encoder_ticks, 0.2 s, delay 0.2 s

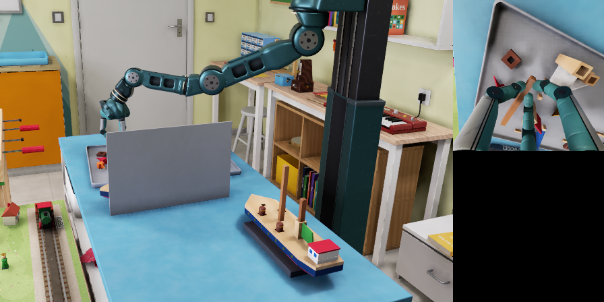R joints 13 58 39 10 -59 165, 708 -131 61, 0 0 -100, -100 1 0, 15, tips 0 -14 155, 14 8 155, -14 8 154. Torso joints 608. Base. Camera 690 1544 624, -21 -92 -34, -98 21 3
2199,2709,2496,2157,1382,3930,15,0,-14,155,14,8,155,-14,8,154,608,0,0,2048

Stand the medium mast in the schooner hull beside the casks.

2199,2711,2480,2159,1396,3927,0,0,2,146,11,5,154,-11,6,153,631,0,0,2048
